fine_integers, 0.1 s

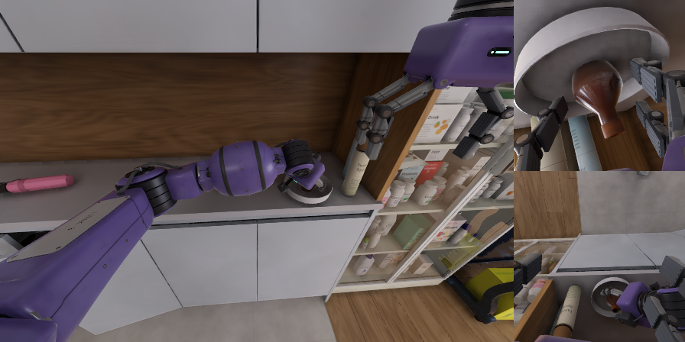R 501 -186 300, 0 0 -100, 0 100 0, 128. L 737 -82 55, 65 -28 -71, 55 82 18, 86. Camera 209 16 435, 81 15 -56, 18 -98 0
50147,-18633,29981,2,31405,7,12791,73680,-8153,5491,7677,22305,-695,8553

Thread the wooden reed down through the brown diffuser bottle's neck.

50138,-18633,29980,3,31405,4,12796,72512,-7580,6816,7677,22304,-693,8607
